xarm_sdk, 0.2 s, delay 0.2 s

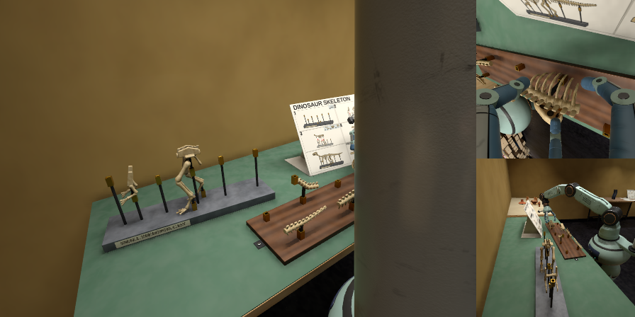R 323 -437 88, -16 49 -86, -50 -79 -35, 84, tips 0 -50 147, 43 25 146, -43 25 147. Base. Camera -91 310 408, 82 -43 -39, -50 -86 -9
arm.set_servo_cartesian([323.0, -437.2, 88.2, -157.7, 21.8, -23.8])
arm.set_gripper_position(502)
arm.move_thumb(0.0, -50.2, 147.0)
arm.move_index(43.1, 25.0, 146.5)
arm.move_middle(-43.4, 24.7, 146.5)
base.move(0.0, 0.0, 0.0)

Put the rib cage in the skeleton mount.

arm.set_servo_cartesian([319.3, -427.1, 71.3, -157.8, 21.8, -23.8])
arm.set_gripper_position(505)
arm.move_index(43.7, 25.0, 146.4)
arm.move_middle(-43.7, 24.8, 146.6)
base.move(0.0, -0.1, 0.0)
